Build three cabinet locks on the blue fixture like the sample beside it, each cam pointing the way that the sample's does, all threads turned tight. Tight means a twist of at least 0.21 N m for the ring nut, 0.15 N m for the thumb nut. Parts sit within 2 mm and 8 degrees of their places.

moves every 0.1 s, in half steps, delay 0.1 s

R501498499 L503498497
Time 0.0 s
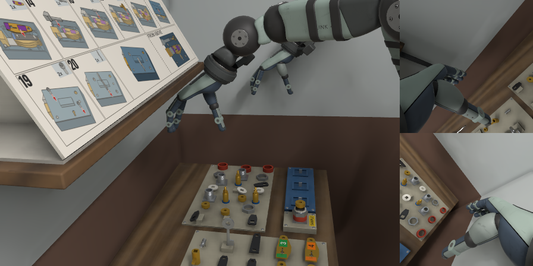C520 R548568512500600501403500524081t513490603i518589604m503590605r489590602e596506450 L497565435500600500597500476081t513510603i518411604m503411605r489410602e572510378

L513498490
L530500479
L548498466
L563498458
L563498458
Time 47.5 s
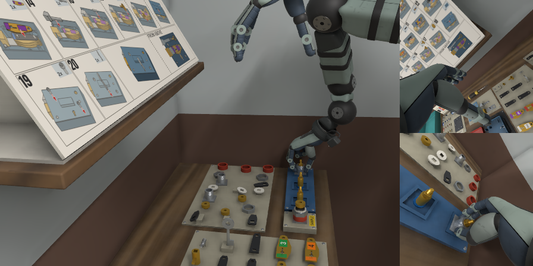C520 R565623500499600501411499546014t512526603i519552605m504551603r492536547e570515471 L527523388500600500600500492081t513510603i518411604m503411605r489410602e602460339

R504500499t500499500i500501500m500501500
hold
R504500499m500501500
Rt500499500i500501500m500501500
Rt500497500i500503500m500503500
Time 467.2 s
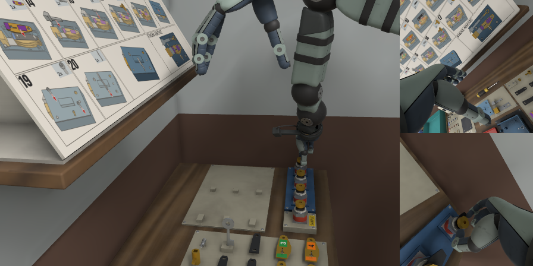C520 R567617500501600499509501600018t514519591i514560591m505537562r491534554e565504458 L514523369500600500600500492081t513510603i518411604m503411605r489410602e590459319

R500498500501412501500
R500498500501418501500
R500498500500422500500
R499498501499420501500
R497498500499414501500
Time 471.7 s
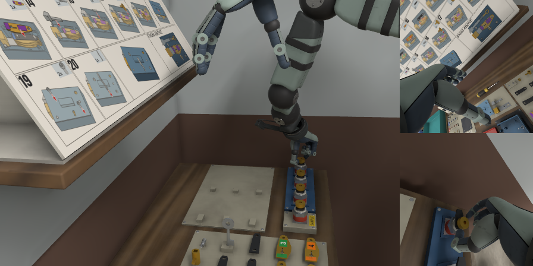C520 R566618499500600500567500574019t514518590i514560591m505537554r491536548e565508460 L514523369500600500600500492081t513510603i518411604m503411605r489410602e590459319

R500498500499398501500m500500505r500499505
R500498500499400501500t500501500m500499504r500499504
R501498501500406503500m500499504r500499504
R501498501501412501500
R500498500500416500500
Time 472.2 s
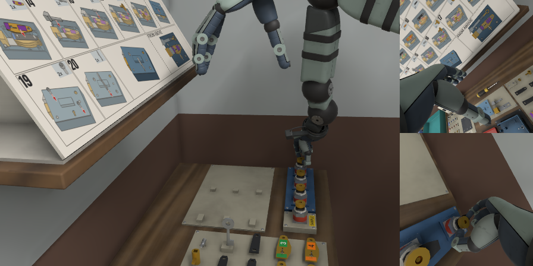C520 R567618500500600499481501598017t514519590i514560592m505536562r491534554e568503461 L514523369500600500600500492081t513510603i518411604m503411605r489410602e590459319

R500498500500418500500
R497496500500420503500
R497496500500418503500
R499498499499414501500t500501500i500499500
R499498499499406501500t500502500i500498500
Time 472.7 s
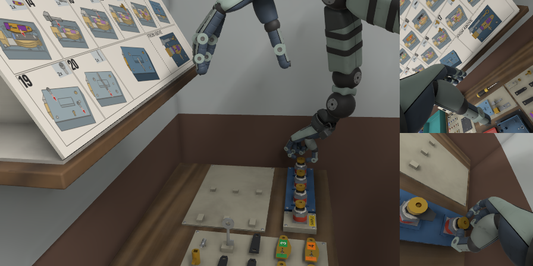C520 R566617500500600500418500558017t514519590i514560592m505536562r491534555e579504473 L514523369500600500600500492081t513510603i518411604m503411605r489410602e590459319

R499498499499402501500t500506498i501494498m500500498r500500499
R500498497499432501500t500501500i500499500m500501500r500500501
R501498496501472501500t500504499i501495499m500500499r500500499
R501498496501494501500t500498501i500502501m500500501r500500501
hold
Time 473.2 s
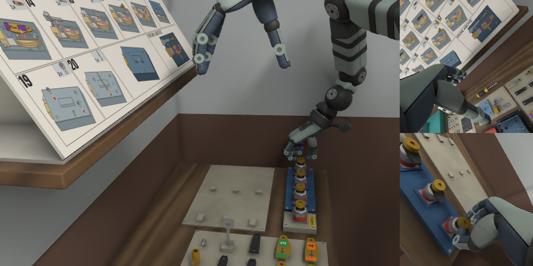C520 R566617500500600500400500504011t514523590i515556591m505537562r491534555e584511479 L514523369500600500600500492081t513510603i518411604m503411605r489410602e590459319

Rt500499500i500499500
R501498499t501507498i501491497m500500499r500500499
Rt501514494i502485493m500500497r500500497
Rt502517493i503485492
R501498499500502500500m500500497
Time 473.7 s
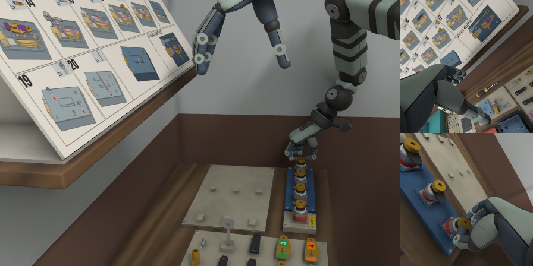C520 R566617500500600500400500504009t514523590i515553591m505537560r491534554e584511479 L514523369500600500600500492081t513510603i518411604m503411605r489410602e590459319

R501498499500536500500i503485493m500500497r500500498
R501500496500580500500t502510496i500489495r500500498
R501500496500594500500t503508497i498491496m500500497r500500498
R504500496501588499500r500500498
R503502497501584499500t504509496i499490495m500500498r500500498
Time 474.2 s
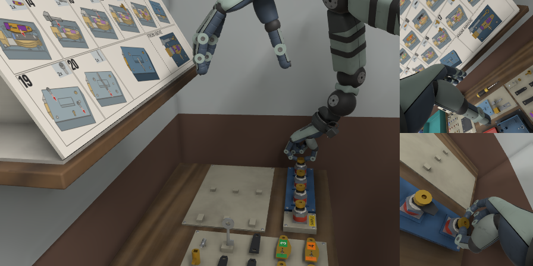C520 R566617500500600500417500556008t512525590i517553591m505537556r491534551e581506475 L514523369500600500600500492081t513510603i518411604m503411605r489410602e590459319

R503502497500580500500t504509496m500500498r500501498
R503500497500578500500i501491496r500501498
R503500497500582500500t503508497i501492496m500501498r500501498
R503500497501588499500
R503500497501596499500t503507497r500501499
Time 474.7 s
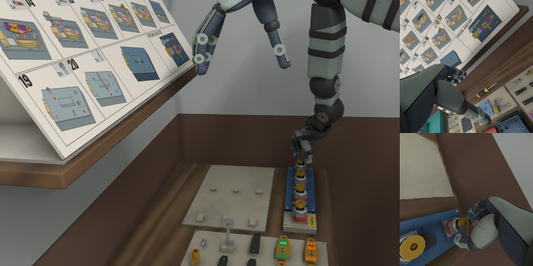C520 R566618500500600499479501598009t514525590i515554591m505537553r491535548e571502464 L514523369500600500600500492081t513510603i518411604m503411605r489410602e590459319

R503500497501602499500r500501499
R503500497501608499500i501492497
R501500496501610499500
R501500496501600499500t501505498i501495498
R503498497500562500500t500501499i500498499
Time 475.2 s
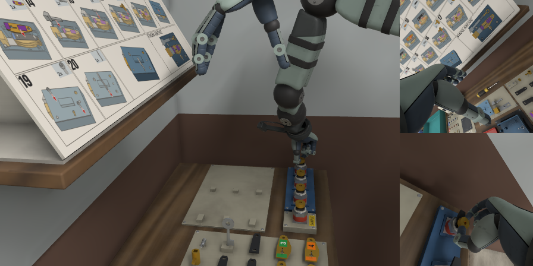C520 R566618500500600500569500573009t514524590i515554591m505538553r491536547e566506460 L514523369500600500600500492081t513510603i518411604m503411605r489410602e590459319

R503498497500514500500t500499500i500501500
R501498499500456500500
R503498500500412500500t500498500i500501500
R503498500500396500500i500501500
R503498500500394500500t500496500i500503499
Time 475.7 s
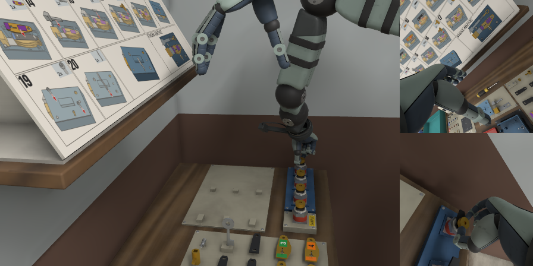C520 R566618500500600500556500583011t514523590i515555592m505538553r491536547e566506459 L514523369500600500600500492081t513510603i518411604m503411605r489410602e590459319

R500498500499396501500t499496500i499504499
R500498500500398503500t500497500m500500501r500499502
R501498499500408503500i500502501m500499505r500499504
R501498499500418500500t500500501i500501501m500500505r500499504
R500498500500420500500t500502501i500498501m500499508r500498507
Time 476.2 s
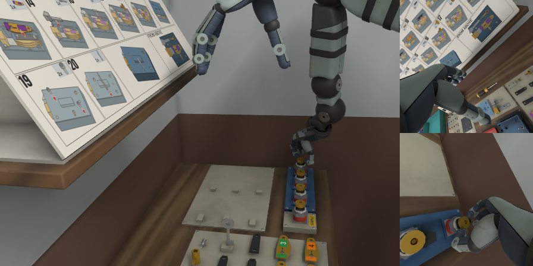C520 R567618500500600499459501591017t514519590i514560591m505537556r491535549e572502465 L514523369500600500600500492081t513510603i518411604m503411605r489410602e590459319

R499498501499420501500t500504500i500496499r500499505
R497496500500418503500t500501500i500499500r500499504
R499496499500440503500
Rt500499500i500501500
R500498497500494500500
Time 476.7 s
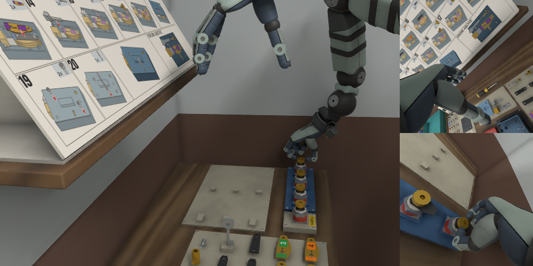C520 R566617501500600500413500549014t514521590i514558591m505536562r491534555e581505475 L514523369500600500600500492081t513510603i518411604m503411605r489410602e590459319

hold
R501498496
hold
hold
Rt500504500i500496500
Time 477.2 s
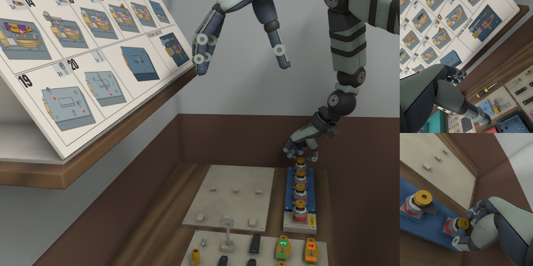C520 R566617500500600500413500549014t514520590i514558591m505536562r491533555e582505476 L514523369500600500600500492081t513510603i518411604m503411605r489410602e590459319

Rt501505500
Ri501496500
Rt500501500i500499500
Rt500505497i501493497m500500499r500500499
Rt501512494i502487493m500500497r500500497
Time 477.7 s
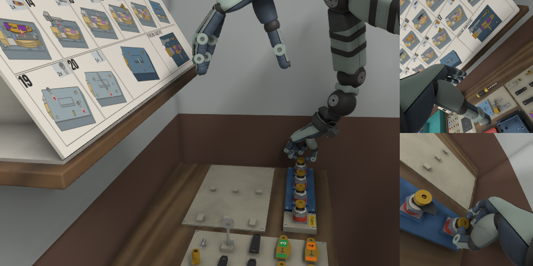C520 R566617500500600500413500549010t514523591i515555592m505536562r491533555e582505476 L514523369500600500600500492081t513510603i518411604m503411605r489410602e590459319

Rt502516492i503484491
Rt502515493i503485492m500500497
R501498499500516500500t502517492i503484491m500500497r500500498
R501500496500538500500r500500498
R501500496500546500500i500483491m500500497r500500498
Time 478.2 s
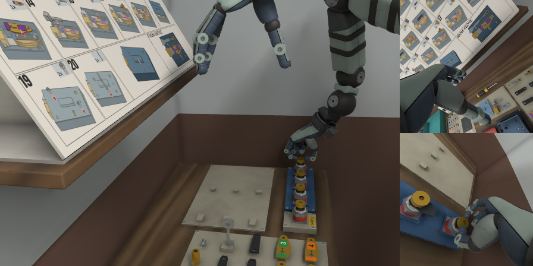C520 R566617500500600500417500556008t513525590i516554591m505536558r491534552e581505475 L514522369500600500600500492081t513510603i518411604m503411605r489410602e590459319

R503500497500542500500i503484491r500500498
R501502499500540500500
R501502499500538500500t505516492m500500498r500501498
R503502497501536499500
R503502497501536499500
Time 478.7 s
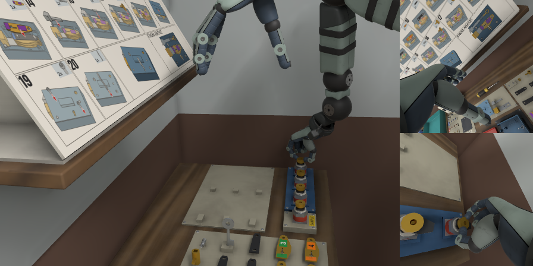C520 R566617500500600499445500583008t512525590i517554591m505536555r491534549e576502469 L514523369500600500600500492081t513510603i518411604m503411605r489410602e590459319

R503502497500538500500m500501499r500501499
R503500497500538500500
R503500497500536500500
R503500497501538499500
R503500497501538499500t506516492i501484491m500501499r500501499
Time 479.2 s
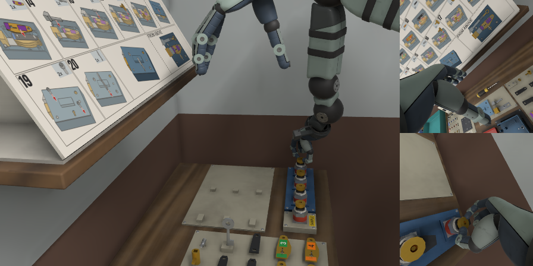C520 R566617500500600499476501597008t511525590i517554591m505537553r491535548e571502464 L514523369500600500600500492081t513510603i518411604m503411605r489410602e590459319

R501500496501538501500
R501500496500538500500
R500500497500538500500
R500500497500538500500t508516492i500484491
R501500496500536500500
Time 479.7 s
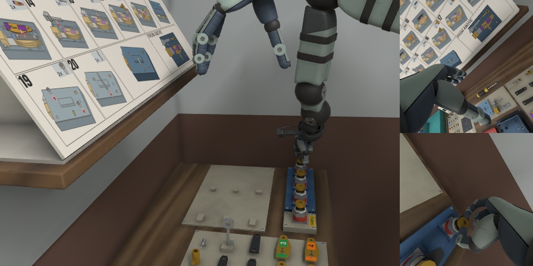C520 R566617500500600500512500599008t511526590i518553591m505538552r491536547e567503460 L514523369500600500600500492081t513510603i518411604m503411605r489410602e590459319

R503500497500536500500
R503500497500538500500
R501502499500538500500
R501502499500536500500
R500502497500530500500
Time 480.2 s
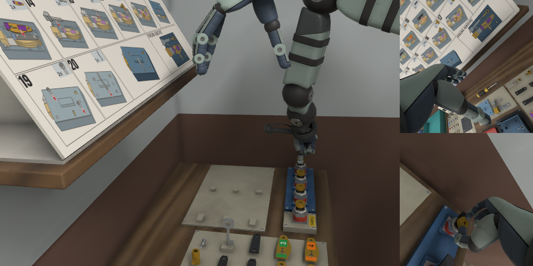C520 R566617500500600500544500590008t513525590i515553591m505538552r491536547e566505459 L514523369500600500600500492081t513510603i518411604m503411605r489410602e590459319

R501502499500522500500
R501500499500516500500
R501500499500512500500
R503502497500512500500
R503500497500514500500
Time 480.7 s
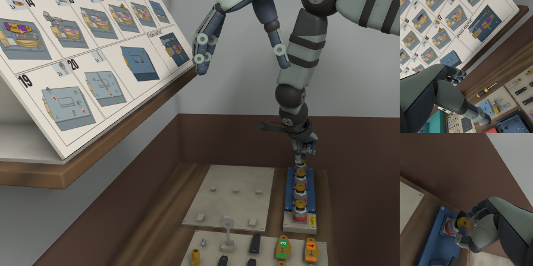C520 R566617500500600500559500581009t512525590i515553591m505538552r491536547e566506460 L514523369500600500600500492081t513510603i518411604m503411605r489410602e590459319

R503500497500514500500
R503502497500512500500
R503502497500512500500
R501500496500514500500t509517491i503485491
R501500496500514500500
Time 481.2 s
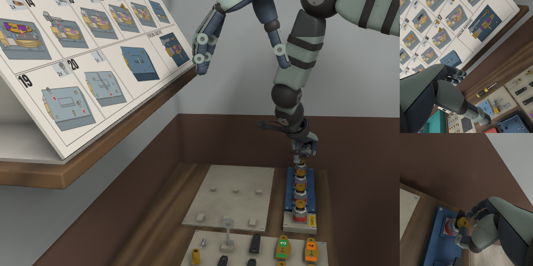C520 R566617500500600500568500574009t512525590i515553591m505538552r491536547e566507460 L514523369500600500600500492081t513510603i518411604m503411605r489410602e590459319

R501502499500514500500
R500500500500514500500
R500500500500512500500i500484491
R500502500500512500500
R500500500500514500500
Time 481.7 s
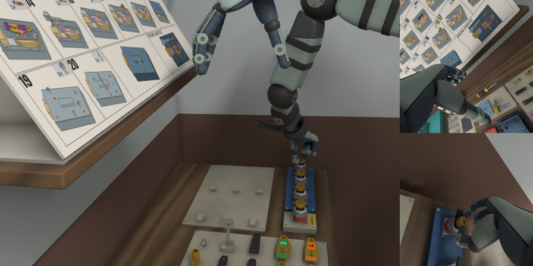C520 R566617499500600500575500566008t513525590i518553591m505538552r491536547e566508461 L514523369500600500600500492081t513510603i518411604m503411605r489410602e590459319

R501500499499514501500
R503498497500498500500
hold
hold
hold
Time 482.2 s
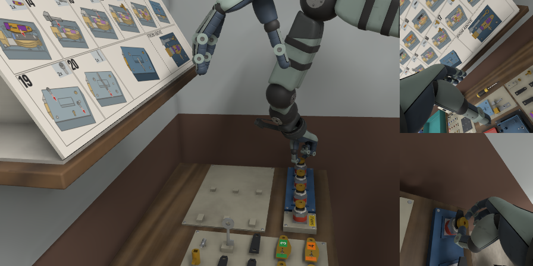C520 R566617499500600500577500563009t514525590i516553591m505538552r491536547e566508461 L514523369500600500600500492081t513510603i518411604m503411605r489410602e590459319

hold
R501500499500512500500
R503502497500520500500
R503502497500516500500
hold
Rt508517491i502485491
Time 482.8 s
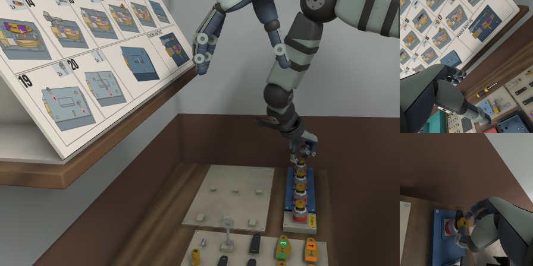C520 R566617499500600500582500557009t513525590i516553591m505538552r491536547e566509462 L514523369500600500600500492081t513510603i518411604m503411605r489410602e590459319

hold
R501498499500500500500
hold
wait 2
R501498499500500500500
hold
